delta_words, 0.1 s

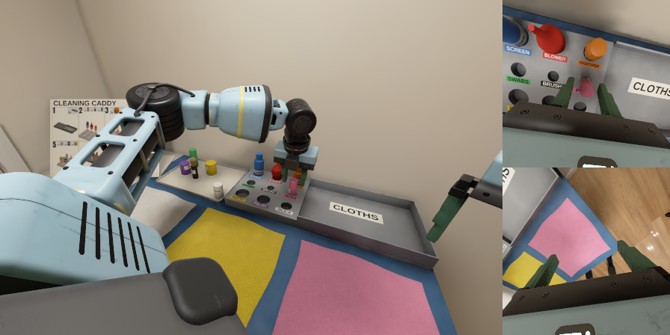R 284 204 131, 0 100 0, 57 0 -82, 110. L 131 327 493, 9 98 20, 90 0 -44, 44. Base. Head 55 30. Camera 407, 0 50 87, 100 0 0

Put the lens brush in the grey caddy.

R right 0 L left 10 up 33 away 4 tipaway 0 E500500
